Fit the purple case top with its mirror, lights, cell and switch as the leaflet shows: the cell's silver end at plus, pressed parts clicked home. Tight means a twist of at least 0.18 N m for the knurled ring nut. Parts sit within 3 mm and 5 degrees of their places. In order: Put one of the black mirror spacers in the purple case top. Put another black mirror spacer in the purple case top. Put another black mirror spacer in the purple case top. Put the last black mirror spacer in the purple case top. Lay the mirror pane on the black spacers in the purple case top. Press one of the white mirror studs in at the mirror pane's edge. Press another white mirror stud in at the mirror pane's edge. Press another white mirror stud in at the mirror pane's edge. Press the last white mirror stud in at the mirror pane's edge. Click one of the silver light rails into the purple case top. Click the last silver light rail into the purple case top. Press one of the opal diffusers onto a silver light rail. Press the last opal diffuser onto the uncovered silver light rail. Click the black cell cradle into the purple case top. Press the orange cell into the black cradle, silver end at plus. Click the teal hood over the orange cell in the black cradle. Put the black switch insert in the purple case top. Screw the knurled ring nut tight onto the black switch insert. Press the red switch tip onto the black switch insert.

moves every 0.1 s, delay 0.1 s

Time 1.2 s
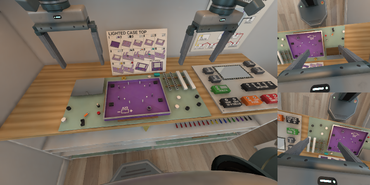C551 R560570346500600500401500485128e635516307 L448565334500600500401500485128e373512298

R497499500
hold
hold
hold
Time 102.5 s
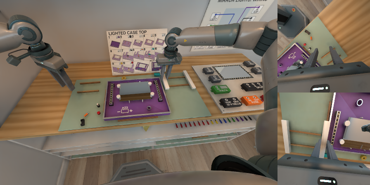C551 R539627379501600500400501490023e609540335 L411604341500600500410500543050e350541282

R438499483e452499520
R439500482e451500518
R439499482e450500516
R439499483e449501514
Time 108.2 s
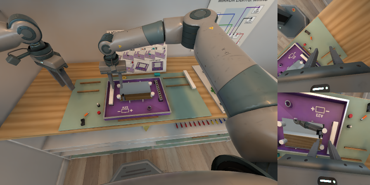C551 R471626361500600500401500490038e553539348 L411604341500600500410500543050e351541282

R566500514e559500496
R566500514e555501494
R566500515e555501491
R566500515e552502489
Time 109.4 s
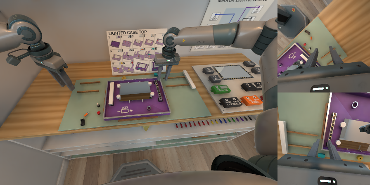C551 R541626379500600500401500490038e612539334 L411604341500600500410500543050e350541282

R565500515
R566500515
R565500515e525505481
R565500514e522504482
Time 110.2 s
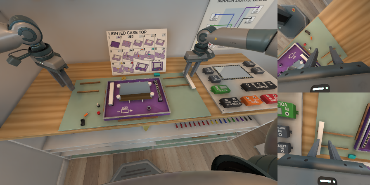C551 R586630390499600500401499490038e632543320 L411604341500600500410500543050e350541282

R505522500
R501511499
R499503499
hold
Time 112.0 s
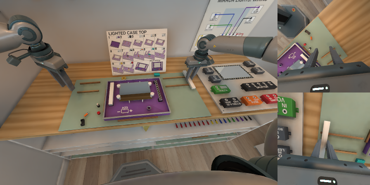C551 R589638390500600501401500490023e632547319 L411604341500600500410500543050e350541282

R497475498
R486469493
R472471487
R458481481499500500500
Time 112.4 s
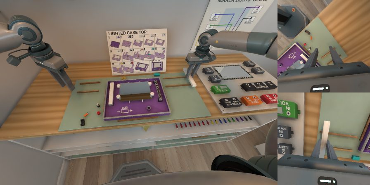C551 R586630389500600501401500490023e633545319 L411604341500600500410500543050e350541282

R448491477e485493513
R443498475e481493516
R442499474e478494518
R442500473e476496519
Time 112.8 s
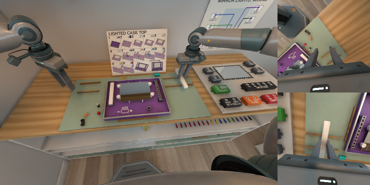C551 R568627381501600500401501490023e629541322 L411604341500600500410500543050e350541282

R442500474e472497521
R442500474e469497522
R443500474
R447502476
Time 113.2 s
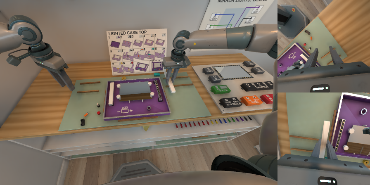C551 R547628372501600500401501490023e620539329 L411604341500600500410500543050e350541282

R454506479
R470512485
R484516491
R495513496
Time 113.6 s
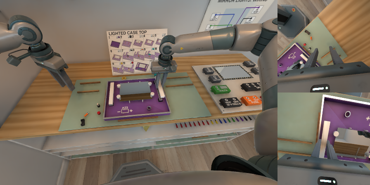C551 R532631366501600500401501490023e609540336 L411604341500600500410500543050e350541282

hold
hold
hold
hold
hold
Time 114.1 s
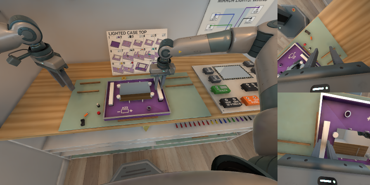C551 R531633365500600500401500490023e608542336 L411604341500600500410500543050e350541282

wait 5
R501499500
hold
hold
hold
R501504499
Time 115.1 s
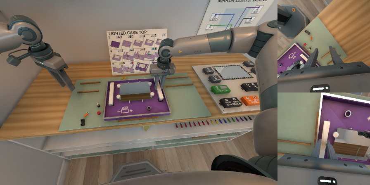C551 R532633366500600500401500490023e608542336 L411604341500600500410500543050e350541282

R501509499
R501512499
R501511499e497505502
R501507499e496501502
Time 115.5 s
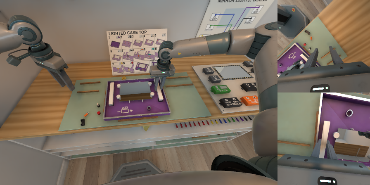C551 R532637366500600500400500490023e608544337 L411604341500600500410500543050e350541282

R501503499e498499501
Re498501501
hold
hold
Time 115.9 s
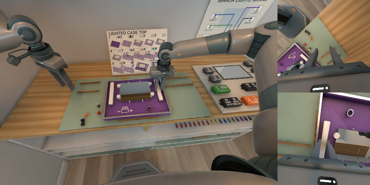C551 R532637366500600500401500490023e608543337 L411604342500600500410500543050e350541282

R501505499
R501508499
R501510499
R501513499
hold
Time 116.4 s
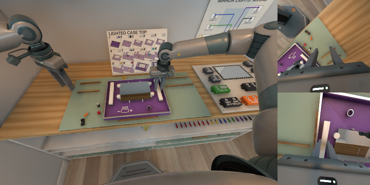C551 R532637366500600500401500490023e608544338 L411604342500600500410500543050e350541282

hold
R502509499
R502505499
R502501499
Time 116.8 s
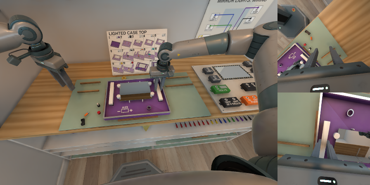C551 R532637367500600500401500490023e608544338 L411604342500600500410500543050e350541283

R501498499
R501497499
hold
hold
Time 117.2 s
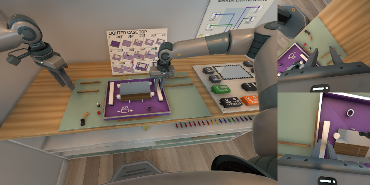C551 R532637366500600500401500490023e608543337 L411604342500600500410500543050e350541282

hold
R501497499500501500510
R501497499500501500508
hold
hold
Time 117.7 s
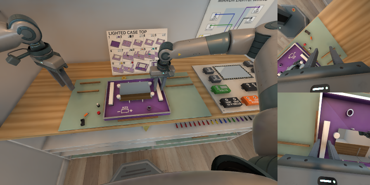C551 R532637366500600501400500491032e608543337 L411604341500600500410500543050e350541282

R500494499 L503503494500496500483
R500482499 L507510485500489500500
R504469499500501500500 L512519473500481500500
R509459498500505500500 L517527462500473500500
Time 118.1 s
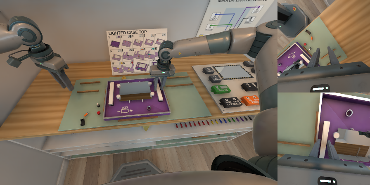C551 R532636365500600500400500491031e608542336 L411605340500600500408500540034e350541281

R521460496500513500519 L520531455500468500500
R536466494500522500500e530483479 L521533452500465500500
R549472492500529500500e539487472 L521535453500465500500
R556476491499533500500e541489468 L520537455500467499500
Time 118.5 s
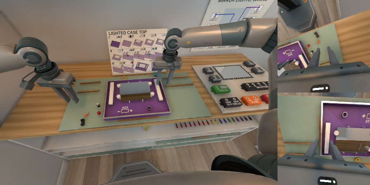C551 R538621365500600501400500505050e616535331 L418616325500600501400500502033e348546278

R557477491499534500500 L517540463500473499500
R556478491499534500500 L511543476499483499500
R555477491499534499500 L505541489499492500500e503523504
R555478492500534499500 L502534496e502518503
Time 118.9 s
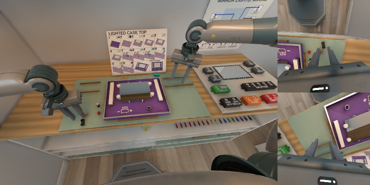C551 R556614362500600500409500540050e631533318 L423629313500600501405500469033e347555278

R551480492500531499500 L500522498e500509501
R542483493500526500500 L500511498
R528488494499517500500
R514494497499509499500
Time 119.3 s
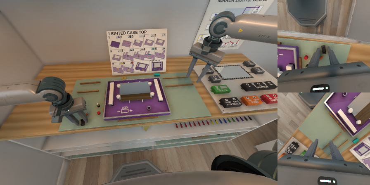C551 R575606360500600500432500574050e643533305 L424640311500600500406500465033e347559278

R504498499500503499500
hold
hold
L500499499
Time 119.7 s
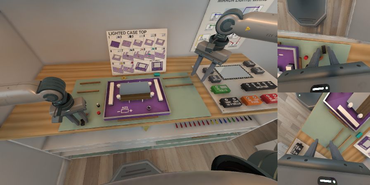C551 R580604359500600500441500581050e645534303 L424641311500600500406500465033e348559279

hold
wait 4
R499498499
hold
hold
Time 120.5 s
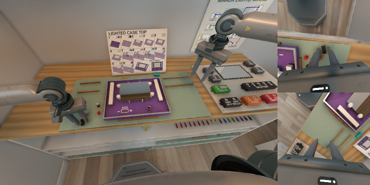C551 R580604359500600500441500581050e645534303 L424641311500600500406499465033e347559279

hold
L500499499500500500467
hold
hold
hold
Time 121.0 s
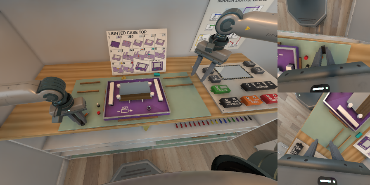C551 R580604359500600500441500581050e645533303 L424641311500600500406499465016e348559279

L500497499
L500486499
L501473500500501499500
L510464503500510499500
L523464506500522500500
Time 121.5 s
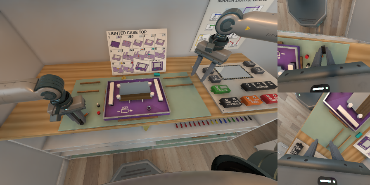C551 R580604359500600500441500581050e645533303 L424636311500600500406500466016e347557278

L540475511500537500500
L552488516500549500500e541492554
L559498518500555500500e548497558
L561500518500557500500e554498556
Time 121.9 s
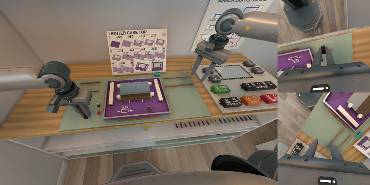C551 R580604359500600500441500581050e645533303 L437627315500600500400500505016e356552291

L562500517501558499500e556499551
L561501517501558499500e556499545
L561501517501558499500
L558503517500556499500
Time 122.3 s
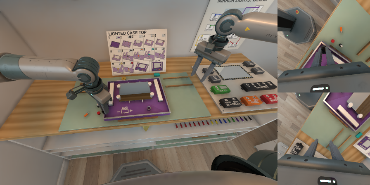C551 R580605359500600500441500581050e644534303 L459628322499600500429500570016e376551310

L548508514500546499500
L535516510501534499500
L520522505501520499500
L509523502501510499500
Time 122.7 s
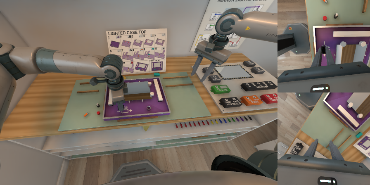C551 R580604359500600500441500581050e644533303 L477630327499600499481501598016e393552321

L502515500
L500507499
hold
hold
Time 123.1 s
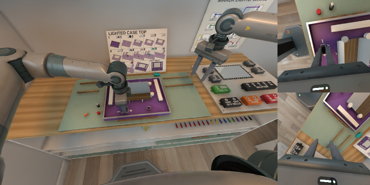C551 R580604359500600500441500581050e644533303 L480637328500600500490500599016e396557322

hold
hold
R499499499
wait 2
L499502499
L499504499
L499506499
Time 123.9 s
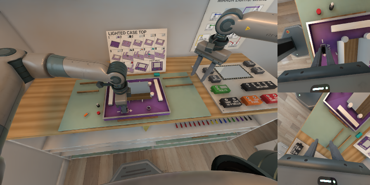C551 R580604359500600500441500581050e644533303 L480637328500600500490500599016e396557322

L499506499
L499505499
hold
hold
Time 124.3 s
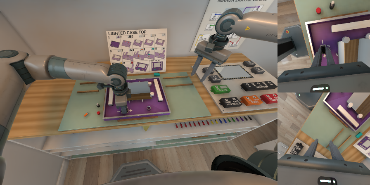C551 R580604359500600500441500581050e644533303 L479639328500600500490500599016e396559322

L499503499
L499506499
L499508499
L499510499
L499510499
L499509499
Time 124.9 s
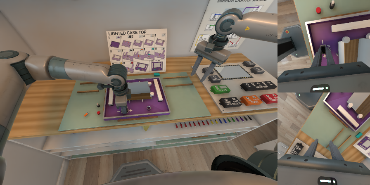C551 R580604359500600500441500581050e644534303 L480640328500600500490500599016e396559322

L499503499
L499498499
L499497499
hold
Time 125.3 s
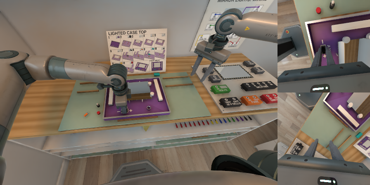C551 R580604359500600500441500581050e644533303 L480639328500600500490500599016e396559322

hold
hold
hold
L499497499500500500511
hold
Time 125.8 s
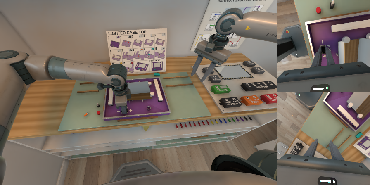C551 R580604359500600500441500581050e644533303 L480639328500600500490500599016e396559322

hold
hold
L499498499
L499487499
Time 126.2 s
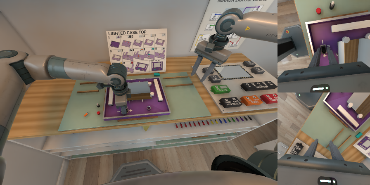C551 R580604359500600500441500581050e644533303 L479639328500600500490500599027e396559322

L498475499e498481500
L488466498499495501500
L476466496497489503500
L458477494495481505500
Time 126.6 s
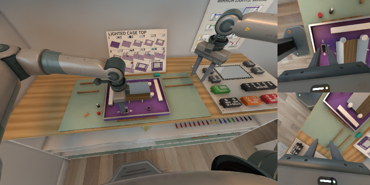C551 R580605359500600500441500581050e644534303 L477631328500600499487501599027e394554321

L444489493493475506500
L436497492493471508500
L434500491493470509500
L435500491493470510500e464495474
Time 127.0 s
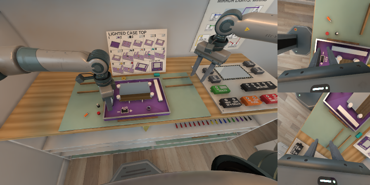C551 R580605359500600500441500581050e644534303 L461627326494599492461506592027e382549314

L435500491494470511500e466493473
L435502492495471512500
L439507492495473512500
L455520494496480509500
